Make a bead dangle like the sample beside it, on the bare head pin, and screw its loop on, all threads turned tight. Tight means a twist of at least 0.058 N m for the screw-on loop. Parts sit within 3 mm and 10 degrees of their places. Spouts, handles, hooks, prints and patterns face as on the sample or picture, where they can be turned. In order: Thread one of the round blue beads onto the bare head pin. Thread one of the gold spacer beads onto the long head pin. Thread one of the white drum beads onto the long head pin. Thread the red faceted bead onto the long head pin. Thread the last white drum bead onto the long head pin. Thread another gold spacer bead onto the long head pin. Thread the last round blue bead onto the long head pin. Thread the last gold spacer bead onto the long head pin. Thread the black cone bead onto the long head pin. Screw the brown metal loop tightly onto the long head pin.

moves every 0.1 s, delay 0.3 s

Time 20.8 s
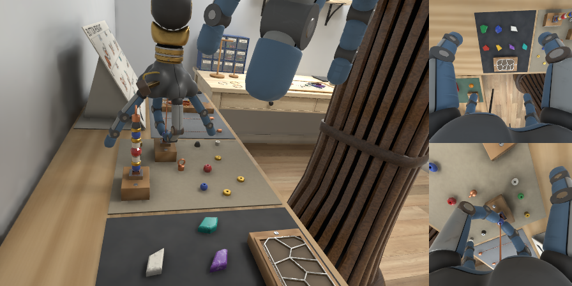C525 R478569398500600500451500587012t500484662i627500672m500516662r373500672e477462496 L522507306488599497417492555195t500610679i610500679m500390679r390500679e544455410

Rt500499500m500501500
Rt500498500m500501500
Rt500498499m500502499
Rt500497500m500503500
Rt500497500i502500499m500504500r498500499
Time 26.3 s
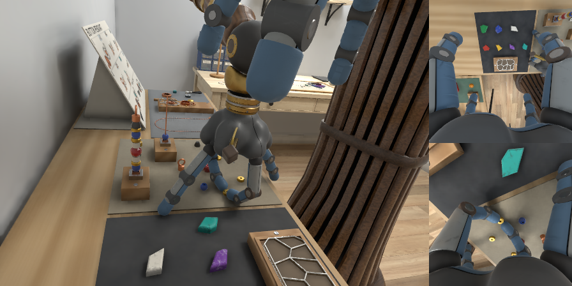C525 R516580363500600500444500583010t500485662i636500666m500515662r366500667e489470456 L522508306488599497417492555195t500610679i610500679m500390679r390500679e544455410

R501455500i500500499r506500504
R501451500
R501450501
R498450503501501499500
R494451507501502499500
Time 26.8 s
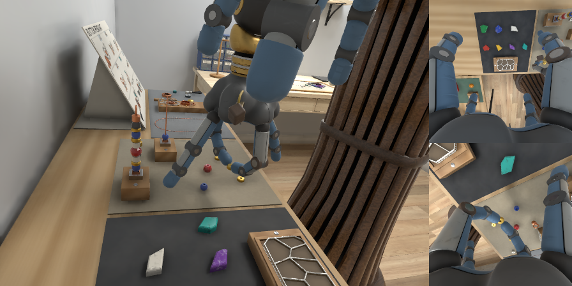C525 R516562363500600500444500583010t500485662i628500672m500515662r376500673e488461458 L522508306488599497417492555195t500610679i610500679m500390679r390500679e544455410

R486456514500505500500
R479463521500507500500
R473473528501510500500
R468482532501511500500
R466491534500512500500
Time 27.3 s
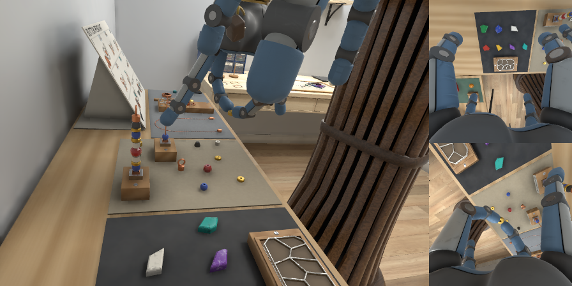C525 R511537367500600500449500586010t500485662i625500673m500515662r378500674e486446464 L522508305488599498417492555195t500610679i610500679m500390679r390500679e544455410

R465497534500512500500
R466502535501512500500
R466506534501512500500
R469513531500511500500
R474520526500509500500
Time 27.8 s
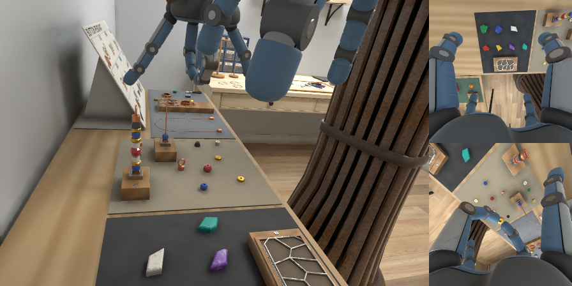C525 R492530384500600500468500595010t500485662i625500673m500515662r378500674e481439484 L522507306488599497417492555195t500610679i610500679m500390679r390500679e544455410

R485523516501506500500
R495520506e497518502
R501512501e498514497
R502503500500500501500e499506497
Re500501497
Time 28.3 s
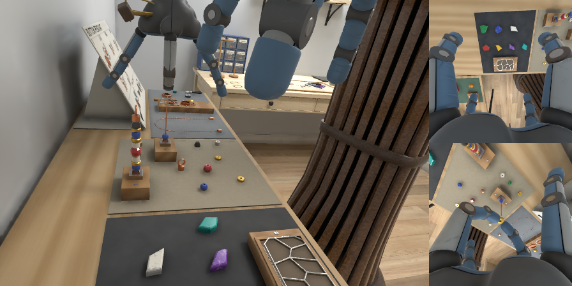C525 R478540397501600500484500599010t500485662i625500673m500515662r378500674e478443499 L522507306488599497417492555195t500610679i610500679m500390679r390500679e544455410

hold
R501499500
hold
hold
R502499499
